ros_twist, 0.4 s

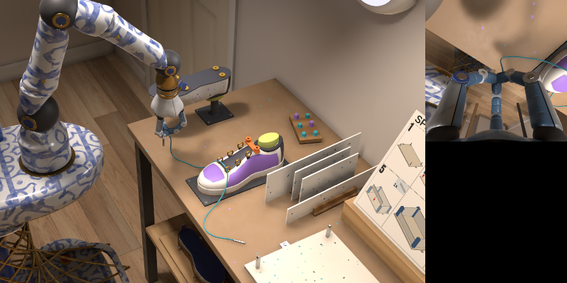R 401 -81 100, -1 6 -100, 15 -99 -6, 0, tips 0 -5 133, 6 4 134, -7 5 134. Base. Camera -128 -1460 1313, 34 69 -65, 90 -43 2

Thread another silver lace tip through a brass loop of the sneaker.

twist: {linear: {x: 0.030, y: -0.046, z: -0.138}, angular: {x: -0.08, y: -0.01, z: 0.00}}
gripper: {position: 0.000}
thumb: {thumb_x: 0.000, thumb_y: 0.000, thumb_z: 0.000}
index: {index_x: 0.000, index_y: 0.000, index_z: 0.000}
middle: {middle_x: 0.000, middle_y: 0.000, middle_z: 0.000}
cmd_vel: {linear: {x: 0.000, y: 0.000}, angular: {z: 0.000}}
